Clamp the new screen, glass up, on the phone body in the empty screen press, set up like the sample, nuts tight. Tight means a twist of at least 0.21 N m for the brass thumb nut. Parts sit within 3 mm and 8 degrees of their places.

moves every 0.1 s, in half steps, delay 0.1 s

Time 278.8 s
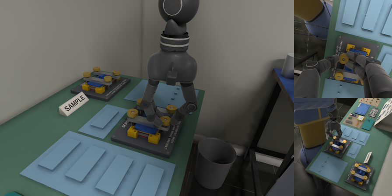C530 R517573349500600500401500516019t500478677i515519678m485520677e578438423

R499500498501458502500i500503500
R499498498501436502500t500498500e502492496
R499498498500418500500i500503500
R499498498500408500500e502490496
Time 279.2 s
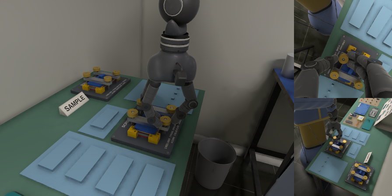C530 R517573349500600500402500480025t500475677i515522678m485523677e578437422

R498498501500402500500
R497498500500402500500
R499498498500404500500i500501500m500501501e501490494
R499498498501404502500t500499500
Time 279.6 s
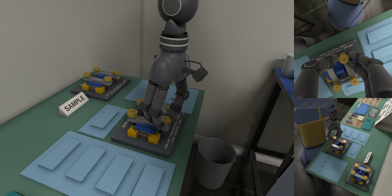C530 R517573349500600500432500426027t500475677i515524678m485523677e578436422

R498498497501402502500e503488493
R498498497500402500500
R496498498500402500500e501490494
R497498500500402500500
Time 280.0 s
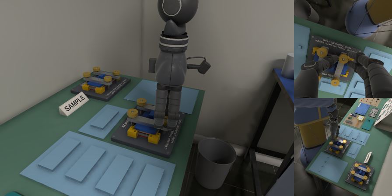C530 R516573349500600500507500400028t500474677i515525678m485525678e578432419

R498498497500402500500e500488493
R498498497500404500500
R498498497500404500500
R499498496500404500500e499492496
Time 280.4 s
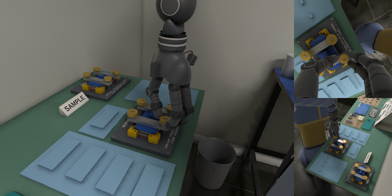C530 R516573349500600500571500430028t500474677i515525678m485525678e577430417

R499498496500402500500e499486491
R499498496501402502500
R499498496500402503500e503488493
R499498496498404501500
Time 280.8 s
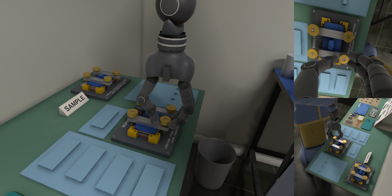C530 R516573349500600501600500494028t500474677i515525678m485525678e577426415

R499498496500404500500
R499500496500402500500e499490491
R501498494500402500500
R502496496500404500500
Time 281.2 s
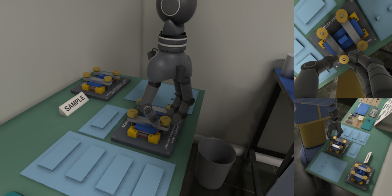C530 R516573348500600500579500562028t500474677i515525678m485525678e576424413

R502498496500404500500e503490493
R500500497500402500500
R500498497500402500500e503488493
R502498499500402500500
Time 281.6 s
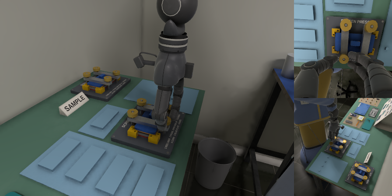C530 R516573348500600500518500598028t500474677i515525678m485525678e576421410

R502498499500402500500e504488495
R500498497498402501500
R500498497498408501500e504490495
R502498499500420500500
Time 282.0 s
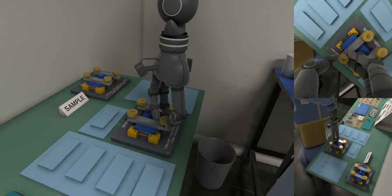C530 R517573348500600500449500586028t500474677i515525678m485525678e576418409

R500498500500440500500
R499498498500470500500
hold
hold
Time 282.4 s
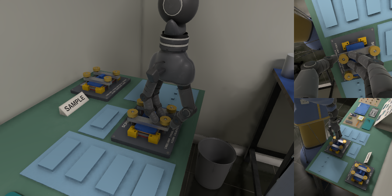C530 R517573348500600500422500563028t500474677i515525678m485525678e576418408

Rt500504500i500497500m500496500
Rt500505500i500495500m500494500
Rt500505500i500495500
Rt500501500i500495500m500494500
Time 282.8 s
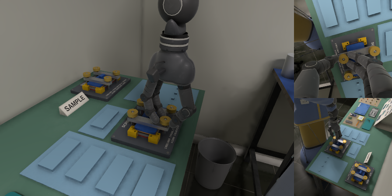C530 R517573348500600500422500563022t500477677i515521678m485521679e576418408

Ri500495500m500499500
Rt500502499i500499500m500498499
Rt500507498i500497499m500495498
Rt500511496i500495497m500492497
R500500497500502500500
R500498497500526500500i500494498m500492497
R498498497500554500500t500509497e501506504
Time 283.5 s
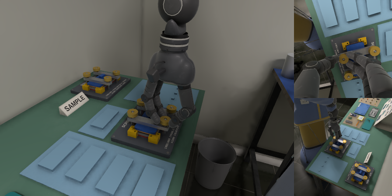C530 R517573348500600500424500565019t500478676i515519678m485520678e576418409

R498498497502578499500
R498498497502592499500t500509497i500494498m500492498
R498498497500598500500t500511496i500493497m500491497e504516512
R496498498500598500500t500512496i500492497m500490497
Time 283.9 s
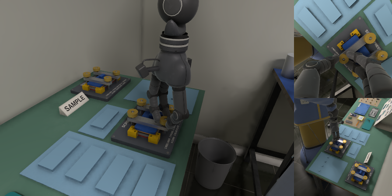C530 R517573348500600500465500594018t500479676i515519678m485519678e576419410

R496498498500598500500
R496498498502598499500e501514512
R496498498502598499500
R496498498502600499500e501514512
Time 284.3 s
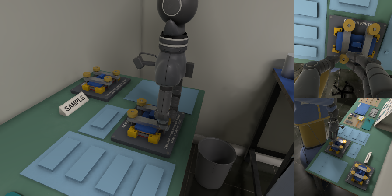C530 R516573348500600500544500590017t500479676i515518677m485519678e576423412

R497498500500600500500
R497498500500598500500e506512513
R497498500500598500500
R499498498502598499500
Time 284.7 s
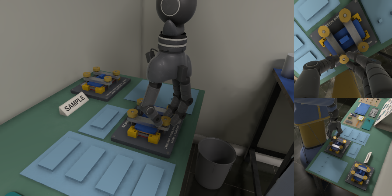C530 R516573348500600500589500545017t500479676i515519678m485519678e576425414

R499498498502598499500e503514510
R500498500502600499500
R500498500500600500500e505512511
R500498500500598500500
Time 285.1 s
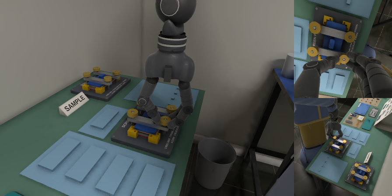C530 R516573349500600500594500465017t500479676i515519678m485519678e577428417

R502498499502598499500
R500498497502600499500e503516510
R500498497500600500500
R500498497500598500500e507512510
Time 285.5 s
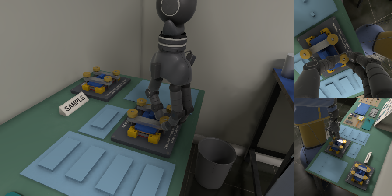C530 R516573349500600500546500411017t500479676i515519678m485519678e578432419

R500498497500598500500
R500498497502598499500
R500498497502598499500e503514510
R500498497500600500500
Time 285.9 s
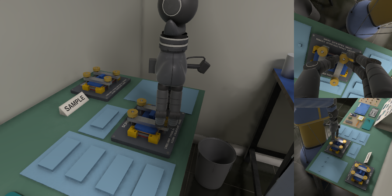C530 R517573349500600500476500403017t500479676i515519678m485519678e578434420

R499498496500598500500e504512509
R499498496500596500500
R499498496500594500500e503512508
R499498496500594500500
